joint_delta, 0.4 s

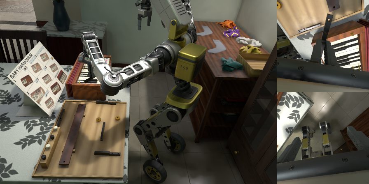R joints 140 40 -110 104 -51 96 -121, 369 -162 334, 0 0 -100, 0 -100 0, 110. L joints 78 85 -57 114 -82 110 122, 336 399 213, -1 0 -100, 100 3 -1, 9. Torso joints 337. Base. Camera -385 1056 824, 42 -68 -60, -82 -57 6

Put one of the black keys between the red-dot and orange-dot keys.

R502499502495503505498500 L589280397390449499307491 T497 B500500500
